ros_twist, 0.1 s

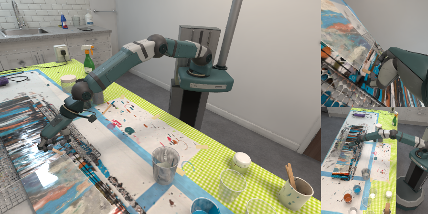R 565 -618 55, 0 -15 -99, 71 -69 10, 14, tips 17 26 106, 17 67 107, 6 44 74. Camera 1047 -266 561, -84 5 -53, 2 100 6

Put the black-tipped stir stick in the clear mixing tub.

twist: {linear: {x: 0.003, y: -0.001, z: -0.053}, angular: {x: 0.03, y: 0.06, z: 0.03}}
gripper: {position: 0.014}
thumb: {thumb_x: 0.000, thumb_y: 0.000, thumb_z: 0.000}
index: {index_x: 0.000, index_y: 0.000, index_z: 0.000}
middle: {middle_x: 0.000, middle_y: 0.000, middle_z: 0.000}
